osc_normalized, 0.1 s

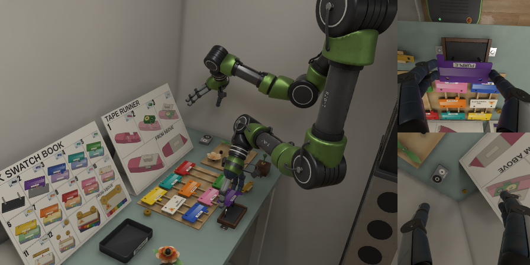R 616 -268 1032, 43 -4 -90, 53 82 22, 126, tips 0 -75 146, 12 74 147, -12 74 147. L 331 84 894, 0 1 -100, 6 100 1, 91, tips 0 55 145, 12 -54 146, -12 -52 146. Base. Camera -7 1119 1675, 37 -81 -46, -88 -46 9

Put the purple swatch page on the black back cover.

[0.000, 0.000, 0.000, 0.000, 0.000, 0.000, -1.00, 0.000, 0.000, 0.000, 0.000, 0.000, 0.000, 0.000, 0.000, 0.000, -0.013, 0.004, -0.003, 0.000, 0.000, 0.000, -0.21, 0.000, 0.000, 0.000, 0.000, 0.000, 0.000, 0.000, 0.000, 0.000, 0.000, 0.000, 0.000]
